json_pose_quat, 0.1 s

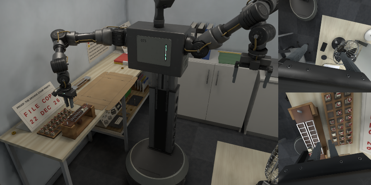R 414 -467 151, 0 0 -100, 4 -100 0, 25. L 353 525 502, 0 0 -100, 0 100 0, 110. Base. Camera 1315 448 976, -77 -36 -52, -41 91 -2
{"right": {"position": [0.414, -0.467, 0.151], "rotation": [0.001, -1.000, -0.021, 0.002], "gripper": 0.025}, "left": {"position": [0.353, 0.525, 0.502], "rotation": [0.000, 0.000, 1.000, 0.000], "gripper": 0.110}, "base": [0.000, 0.000, 0.000]}

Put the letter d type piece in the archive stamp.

{"right": {"position": [0.436, -0.516, 0.138], "rotation": [0.000, -1.000, -0.021, 0.001]}, "left": {"position": [0.354, 0.525, 0.501]}}
